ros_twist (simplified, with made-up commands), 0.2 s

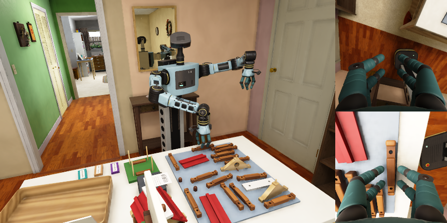R 548 -208 47, 0 0 -100, -96 27 0, 27, tips 19 -22 131, 19 21 131, -19 21 131, -19 -21 131. L 465 296 302, 0 0 -100, 0 -100 0, 27, tips 19 22 131, 19 -22 131, -19 -22 131, -19 22 131. Base. Camera 1331 -939 674, -79 49 -36, 55 84 -5

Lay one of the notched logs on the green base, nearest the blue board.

right_twist: {linear: {x: 0.002, y: 0.004, z: -0.044}, angular: {x: 0.04, y: 0.00, z: 0.00}}
right_gripper: {position: 0.027}
right_thumb: {thumb_x: 0.000, thumb_y: 0.000, thumb_z: 0.000}
right_index: {index_x: 0.000, index_y: 0.000, index_z: 0.000}
right_middle: {middle_x: 0.000, middle_y: 0.000, middle_z: 0.000}
right_ring: {ring_x: 0.000, ring_y: 0.000, ring_z: 0.000}
left_twist: {linear: {x: 0.000, y: 0.000, z: 0.000}, angular: {x: 0.00, y: 0.00, z: 0.00}}
left_gripper: {position: 0.027}
left_thumb: {thumb_x: 0.000, thumb_y: 0.000, thumb_z: 0.000}
left_index: {index_x: 0.000, index_y: 0.000, index_z: 0.000}
left_middle: {middle_x: 0.000, middle_y: 0.000, middle_z: 0.000}
left_ring: {ring_x: 0.000, ring_y: 0.000, ring_z: 0.000}
cmd_vel: {linear: {x: 0.000, y: 0.000}, angular: {z: 0.00}}
